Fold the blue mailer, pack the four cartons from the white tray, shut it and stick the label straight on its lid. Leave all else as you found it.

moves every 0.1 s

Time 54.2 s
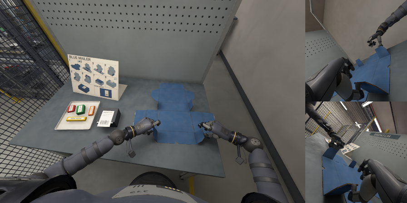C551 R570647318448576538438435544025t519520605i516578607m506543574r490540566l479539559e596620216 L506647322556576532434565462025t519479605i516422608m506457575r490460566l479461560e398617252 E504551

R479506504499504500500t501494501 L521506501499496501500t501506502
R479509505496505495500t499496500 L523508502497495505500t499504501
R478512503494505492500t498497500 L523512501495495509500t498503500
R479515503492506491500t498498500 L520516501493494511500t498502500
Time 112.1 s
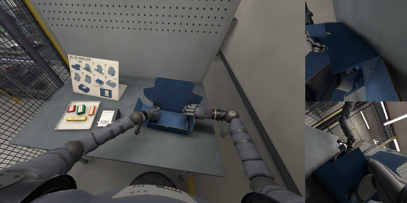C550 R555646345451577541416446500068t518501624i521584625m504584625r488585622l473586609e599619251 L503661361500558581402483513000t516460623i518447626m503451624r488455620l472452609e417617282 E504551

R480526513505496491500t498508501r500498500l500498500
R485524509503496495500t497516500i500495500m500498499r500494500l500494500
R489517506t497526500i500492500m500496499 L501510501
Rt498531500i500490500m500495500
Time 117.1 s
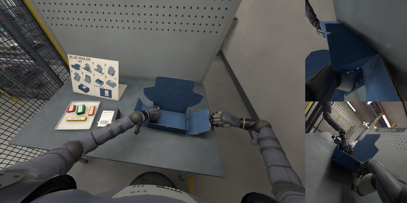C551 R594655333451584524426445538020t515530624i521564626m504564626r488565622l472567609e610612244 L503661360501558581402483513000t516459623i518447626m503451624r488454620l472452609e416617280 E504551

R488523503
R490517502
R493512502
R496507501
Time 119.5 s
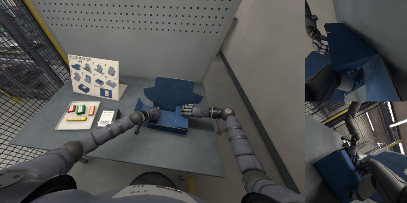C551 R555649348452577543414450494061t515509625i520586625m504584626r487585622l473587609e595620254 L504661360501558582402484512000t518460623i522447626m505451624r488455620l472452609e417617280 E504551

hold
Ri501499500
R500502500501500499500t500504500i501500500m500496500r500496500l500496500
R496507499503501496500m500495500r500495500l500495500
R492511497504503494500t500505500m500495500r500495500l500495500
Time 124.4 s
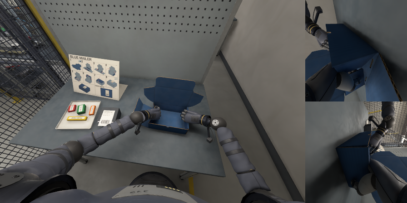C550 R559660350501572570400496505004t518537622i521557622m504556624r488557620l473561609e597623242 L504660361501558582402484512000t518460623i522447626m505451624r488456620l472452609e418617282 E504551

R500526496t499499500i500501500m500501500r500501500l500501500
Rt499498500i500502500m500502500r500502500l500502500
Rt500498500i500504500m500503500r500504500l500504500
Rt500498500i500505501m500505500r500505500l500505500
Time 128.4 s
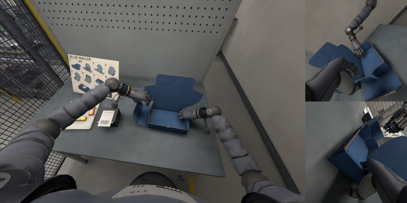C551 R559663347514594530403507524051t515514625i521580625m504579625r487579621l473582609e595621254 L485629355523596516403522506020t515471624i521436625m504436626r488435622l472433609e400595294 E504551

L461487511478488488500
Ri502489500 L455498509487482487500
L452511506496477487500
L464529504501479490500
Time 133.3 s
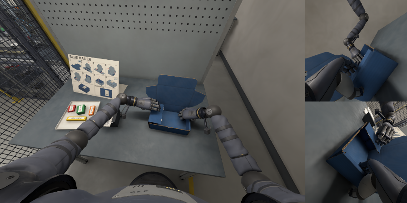C550 R559663346515595529403508523044t515514625i523566623m504579625r487579621l473582609e595621254 L504649357560577524421550536054t515487624i521417625m504420625r488423622l473421609e421612290 E504551

Ri501502502 Li500502500
Ri501508503 Lt500501500m500499500
Ri501513503
Ri501516504 L504503500500500501500t500495500i500505500m500501500
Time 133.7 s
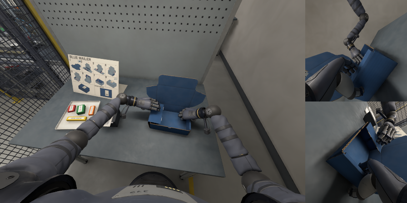C550 R559664346516594529403509523042t515514625i522563623m504579625r487579621l473582609e595620255 L503649357560577524421550536054t515487624i521417625m504420625r488424622l473422609e420612290 E504551

Ri503519504 L510504498501501502500
Ri502521504 L512507497503501502500t500493500i500506500m500503500r500501500l500501500
Ri502524503 L509510498504500503500t502494500i500506500m500503500r500502500l500502500
R502514500i502527503 L506513498505498504500t502493500
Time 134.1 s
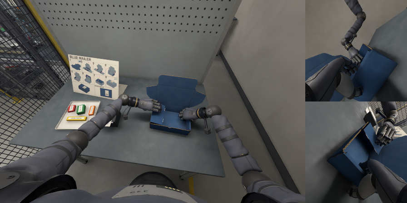C550 R560663346516594529403510523043t515514625i522565623m504579625r487579621l473582609e595620255 L506650356557577527420546539049t513485624i520421625m504422625r488425622l473423609e421613290 E504551

Ri502529502 L506516500506496506500t504493500
Ri501532502 L505515502507495508500i501501500
Ri501534501 L504514503508495508500t504492499
Ri501536500 L503513504508495508500
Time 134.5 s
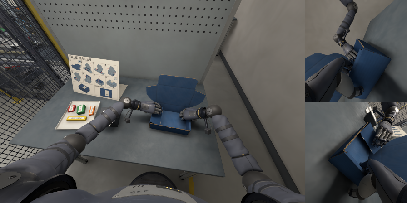C550 R560663346516594528403510523045t515514625i521568624m504579625r487579621l473582609e595620255 L506655357546579540413532537047t514484624i521422625m504424625r488426622l473424609e418614287 E504551

Ri501537499 L502512505507495507500t502494500
R498515502i501538499 L501510505504496505500i500503500
Ri501537498 L501508504502497504500t502492499i499506499m500503500r500503500l500503500
Ri502536498 L499507504501497504500t502491499i499507499m500504500l500504500
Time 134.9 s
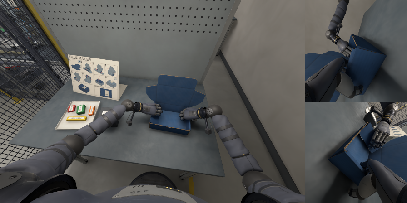C550 R561663346516594529403510523047t515514625i520574624m504579625r487579621l473582609e595620255 L505658358536579549408521533043t515481624i521424625m504424625r488426622l473424609e416614286 E504551

Ri502535497 L498506504500497504500t502489499i500507500m500504500r500504500
R496516501i503532497 L498505504500497504500t502489499i500507500m500504500l500503500e497496503
Ri504532497 L499505504500497503500t502489498i500507499m500504499r500503500l500503500e497496503
L499505504500498502500t502488497i500508498m500505499r500504500l500504500
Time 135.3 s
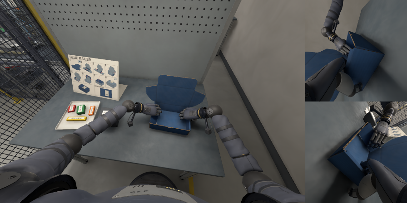C550 R560663346516594529403509523051t515514625i519581625m504579625r487579621l473582609e595620255 L504659358529581551406515529030t515474623i521429625m504430625r488431622l473429609e415613287 E504551

R497516500i504527497 L498505503t502487497i500508498m500505499r500504500l500504500
Ri505526497 L498505503500501501500i500508499
Ri505524497 L498505503500503502500t503488498i500508499m500503500r500502500l500502500
L499505503499503502500t504487497i500510498m500503500r500502500l500502500
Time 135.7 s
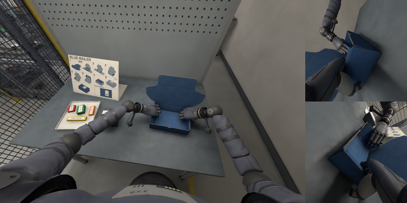C550 R561663346515594529403508523052t515514625i519583625m504579625r487579621l473582609e595620255 L503660359528581552406513530022t514469623i521432625m504434624r488435622l473433609e414612288 E504551

Ri506523498 L499505503t504486496i500511497m500505499r500503500l500503500
Ri506522498 Lt504486496i499512497m500505499
Ri507521499 Lt504485496i499513497m500505499r500502500
Ri507520499 Lt504484495m500505499l499501500
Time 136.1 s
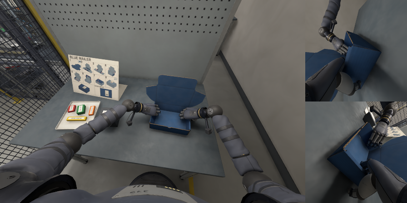C550 R561663347515594530403508523052t515514625i520583625m504579625r487579621l473582609e595620255 L503660359527581551406512531018t514468622i520434625m504436624r488437622l473435609e415612288 E504551

Lt505482494i500514496m500506498r500502500l499502500
R497517499i507519498 Lt505480494i500515496m500507498r500502500
Lt505479493i500515495l500502500
Ri507518499 Lt506478492i499515495m500507498r500502500
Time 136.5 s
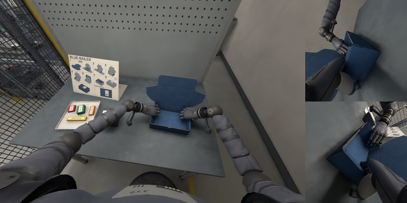C550 R561663347515594530403508523052t515514625i521582625m504579625r487579621l473582609e595620255 L503660359527581551406512531015t514466623i521436625m504438624r488439622l472437609e415612288 E504551

Ri506518499
Lt506477491i499516495m500508497r500505498l500501500
Ri506517500 L502505502
L502507502501500499500t507476490i500516494
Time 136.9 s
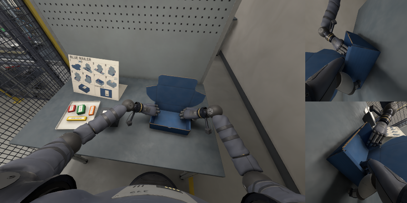C550 R561663347515594530403508523052t515514625i521582625m504579625r487579621l473582609e595620255 L503660359527581551406512531013t514466622i521437625m504439624r487441622l472439609e415612288 E504551

Ri506516500 L501509502504500499500
Ri506516499 L501512501506500499500
L501514501506501499500
Ri506515499 L501517500506501498500t504475490i499512496m501504498
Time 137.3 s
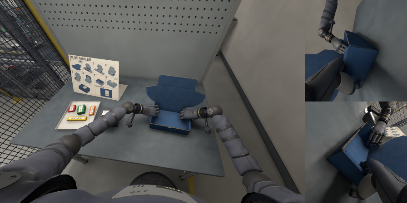C550 R561663347515594530403508524052t515514625i521582626m504579625r487579621l473582609e595620255 L503661359528577557406511531010t515465622i521440624m504441624r487442621l472439609e414613286 E504551

L501520500508501498500
Ri506514500 L501523499508502498500
Ri506513500 L501525499507504498500
L501527498
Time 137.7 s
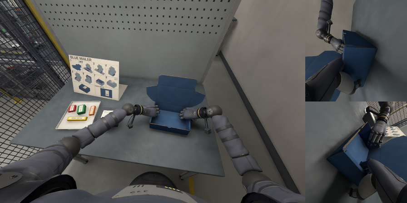C550 R561663348516594530403508524052t515514625i521582626m504579625r487579621l473582609e595620256 L503660361527572564406507532006t519465622i521446622m505444622r488444620l472439609e414614286 E504551

Ri506512500
Ri506511500
hold
Ri506510500
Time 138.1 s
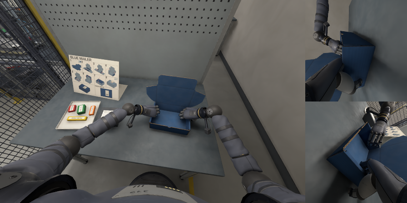C550 R560663348515594530403508524052t515514625i521582625m504579625r487579621l473582609e595621256 L503660361527570566406503535006t520465622i521446622m505444622r488444620l472439609e414613287 E504551

Lt499487496i500503499
Ri506510500 Lt499500500i500499500
Ri506509501 Lt500501500i500498500m500498500r500498500l500498500
L499527496t500502499i500497500m500497500r500497500l500497500
Ri506508501 Lt500502499i500496500m500495500r500495500l500495500
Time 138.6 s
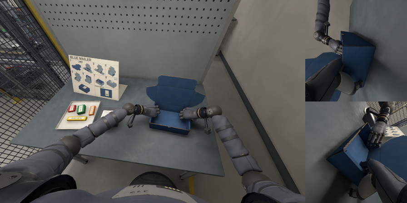C550 R560663348515594530403508524052t515514625i521582626m504579625r487579621l473582609e595621256 L503660361527572564406505534011t520469623i521444622m505442622r488443620l472437609e414613286 E504551

Lt499506500i500490501m500490501r500487501l500488500
Ri506508500 Lt497516501i500481502m500485502r500483501l499484500
Ri506508500 Lt496518502i500482503m500484503l500487500
Lt497511501i500488502m499488502r500489500l500492500
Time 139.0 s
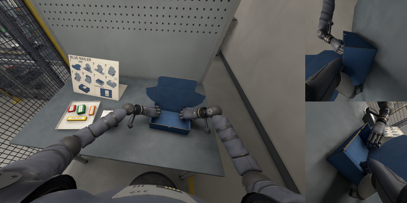C550 R560663347515594530403508524051t515514625i521581625m504579625r487579621l473582609e595621256 L503661360529574561406511532041t517483624i521427624m505428624r488426621l472422609e414614286 E504551

Ri505507501 Lt498503501i500495501
L498522499506501499500t499499500i500498500
Li500498500
hold
Ri505507500
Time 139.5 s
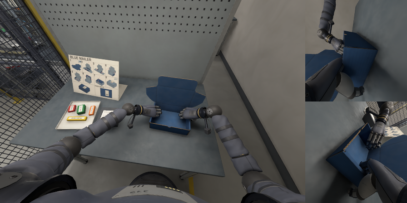C550 R560663347515594530403508524051t515514625i521580625m504579625r487579621l473582609e595621256 L504661360529574560406512532050t515486624i521421625m504421625r488420621l472418609e414614285 E504551

Lm500499500
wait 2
Ri505506501
R500512499 L497517500504501500500
R500504498 L497508501501502501500
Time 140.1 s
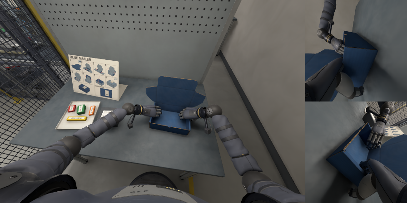C550 R560663347516594529403509524051t515514625i522581625m504579625r487579621l473582609e595620255 L503661359528576558406511531051t515486624i521421625m504420625r488420621l472418609e414614285 E504551

R499494496497499499500 L497496499497501502500
R498483493498500502500i504503501e503500495 L497481495492497502500
R499469489500502506500i499498501e505498492 L498466489486494503500
R501458483500503509500i496494500e510496489 L496457484480491506500
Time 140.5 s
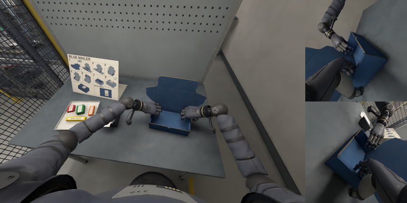C551 R560652341510596527403503525053t515514625i525584626m504579625r487579621l473582609e597620251 L502651354521588544403511524051t515486624i521421625m504420625r488420621l472418609e412610287 E504551

R508455481499506511500i495494499e512495486 L493458485477488507500
R518458483497512512500 L487467489478485507500
R527464485495517512500 L481477494480482505500
R534471486494521511500 L476485496482478503500
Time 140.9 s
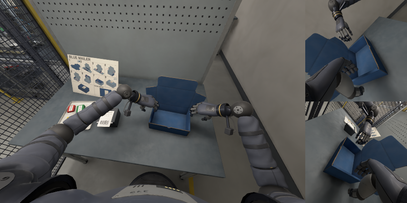C551 R568634334498597522411488545050t515514625i521579625m504579625r487579621l473582609e603618244 L494638348505598517400506496051t515486624i521421625m504420625r488420621l472418609e408603292 E504551

R538477487493524511500 L474490497484477503500
R540481488493524510500e505498481 L476493497486479503500
R536484490494521508500 L483496499490484502500
R528488493495517506500 L492499500
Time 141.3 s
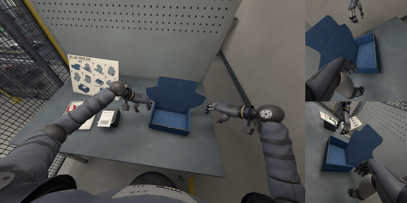C551 R584626329490598515434482573050t515514625i521579625m504579625r487579621l473582609e606616236 L485635347500600499405500468051t515486624i521421625m504420625r488420621l472418609e403601291 E504551

R518493496497511504500
R507498498 L500501501500500500500
hold
hold
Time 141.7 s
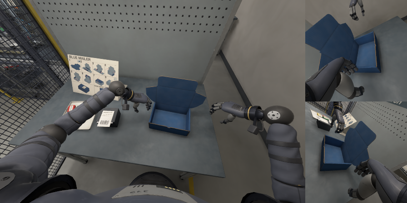C551 R587625328488598514439482577050t515514625i521579625m504579625r487579621l473582609e607616234 L485635347500600499405500468051t515486624i521421625m504420625r488420621l472418609e403601291 E504551

hold
hold
L500500498
hold
hold
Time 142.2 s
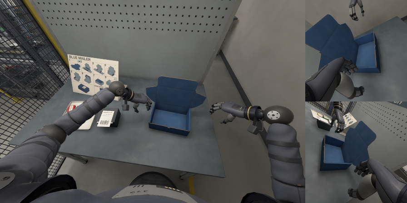C551 R587625328489598514439482577050t515514625i521579625m504579625r487579621l473582609e606616234 L485635346500600499405500468051t515486624i521421625m504420625r488420621l472418609e403601290 E504551

hold
Li500499500
Lt500505501i501493501m500497501r500505499l500501500
L500500499t500515501i501485501m501488501r500521490l502514498
Lt500521500i502478499m502479501r501535471l505533486
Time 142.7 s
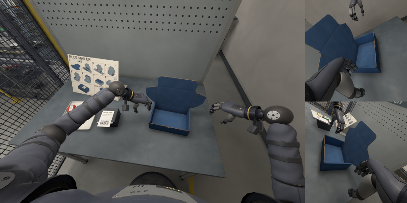C551 R587625328489598514439482577050t515514625i521579625m504579625r487579621l473582609e607616234 L485635346500600499405500468069t515495625i522410627m504413626r488434615l473427609e403601290 E504551

Lt500521498i502484499m502478500r502533456l506540465
Lm502485499r502518458l504527455
Li501495499m501493499r501505478l501509466
Ll500500484
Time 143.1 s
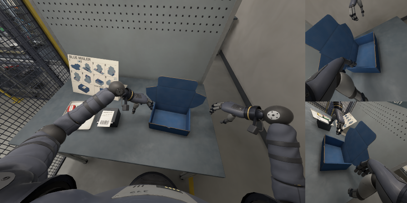C551 R587625328489598514439482577050t515514625i521579625m504579625r487579621l473582609e607616234 L485635346500600499405500468096t515512623i524396625m506394626r490460570l478461563e403601290 E504551

Lr500500498
L493501501500498500500t500491502i500508501m500507500r500499496l501500498
L478501504500494500500i500512501m500512500
L462501507500490500500t500492501m500512500
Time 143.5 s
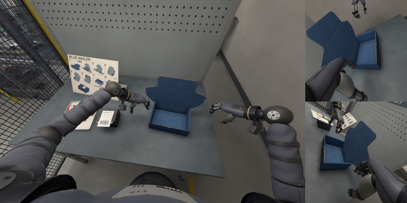C551 R587625328489598514439482577050t515514625i521579625m504579625r487579621l473582609e606616234 L478635348500600499407500462085t515504625i524406627m506403625r490459567l479461560e399600288 E504551

L449501508500487500500t500496500m500505500r500500499
L442501509500485500500t500497500i500499499m500502500
L440501510500484500500i500498500
L440502511500484500500t500494501i500502500m500504500r500500499l500500499
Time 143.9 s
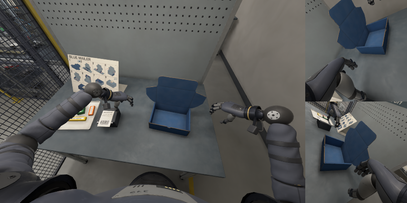C551 R587625328489598514439482577050t515514625i521579625m504579625r487579621l473582609e607616234 L453636352501600499419500442080t515501625i524406626m506407625r490460567l479461559e386595278 E504551

L440503511500483500500t500499500i500501500m500501500l500500501
L440504510500481500500t500495500i500502500m500503500l500500499
L440505510500479501500t500485500i500507500m500508499r500500497l500499498
L440506510500479501500t500501500i500500499m500500499r500501500l501500500
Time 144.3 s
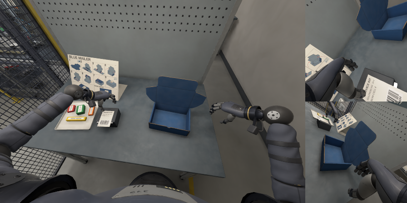C551 R587625328489598514439482577050t515514625i521579625m504579625r487579621l473582609e607616234 L426638356500600500440500420064t515491625i524412626m506413625r490460564l479460558e377587268 E504551

L440506511500479500500t500505499i500498499m500496500r500500501l500500501
L441506511500478500500i500495500
L441506510500478501500
L440506510500479501500
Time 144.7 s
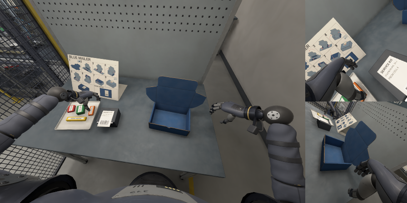C551 R587625328489598514439482577050t515514625i521579625m504579625r487579621l473582609e607616234 L400640361501600500469500405077t515499624i524407626m506407625r490460566l478461559e372582262 E504551

L440506510500479501500
L440506511500479501500
L441506511500479501500
L442506511501479501500
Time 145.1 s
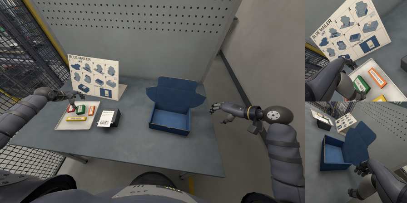C551 R587625328489598514439482577050t515514625i521579625m504579625r487579621l473582609e607616234 L373643366501600500501500400077t515499624i524407626m506407625r490460566l478461559e372582263 E504551

L442506510501479501500
L449505509500481500500
L461504507500485501500
L475502505500491501500
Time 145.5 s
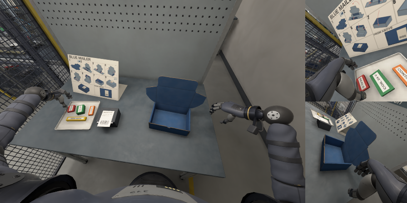C551 R587625328489598514439482577050t515514625i521579625m504579625r487579621l473582609e607616234 L352645369501600500527500404077t515499624i524407626m506407625r490460566l478461559e375584268 E504551

L489501503500496501500
hold
hold
hold
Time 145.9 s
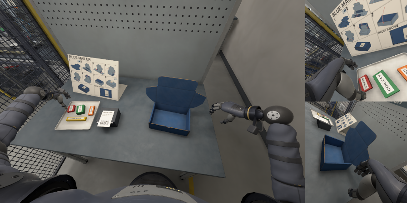C551 R587625328489598514439482577050t515514625i521579625m504579625r487579621l473582609e606616234 L351645369500600500529500404077t515499624i524407626m506407625r490460566l478461559e376584270 E504551

L500515500500501500500
L500529500500502500500
L500533501
L500530501500501500500
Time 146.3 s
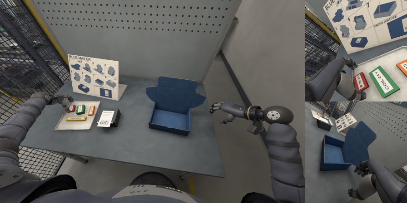C551 R587625328489598514439482577050t515514625i521579625m504579625r487579621l473582609e607616234 L351657369500600500527500404077t515499624i524407626m506407625r490460566l478461559e379589272 E504551

L501525500
L500519500
L500511500
hold
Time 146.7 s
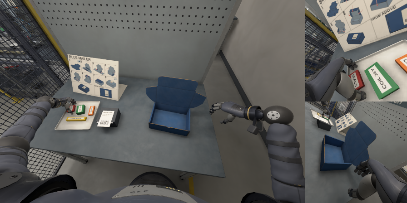C551 R587625328489598514439482577050t515514625i521579625m504579625r487579621l473582609e606616234 L351663370500600500526500404077t515499624i524407626m506407625r490460566l478461559e383592275 E504551

L500502499
hold
Lt500495500i500503500m500505500
Lt500494500i500504500
Lt500494500i500504500m500505500
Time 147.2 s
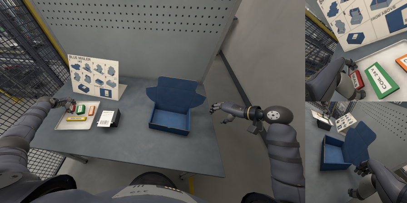C551 R587625328489598514439482577050t515514625i521579625m504579625r487579621l473582609e606616234 L350664370500600501526500404070t515495624i524410626m506410625r490460566l478461559e383592275 E504551

Lt500494500i500504500m500505501
Li500504500m500505501
Lt500495500i500504500m500505500
Lt500495500i500504500m500505500
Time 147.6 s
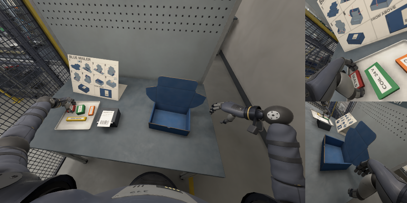C551 R587625328489598514439482577050t515514625i521579625m504579625r487579621l473582609e606616234 L350663370500600501526500404061t515490624i524415626m506414625r490460566l478461559e383592275 E504551

Li500504500m500505500
Lt500496500i500504500m500505500
Lt500496500i500505500m500505500
Lt500496500i500505500m500505500
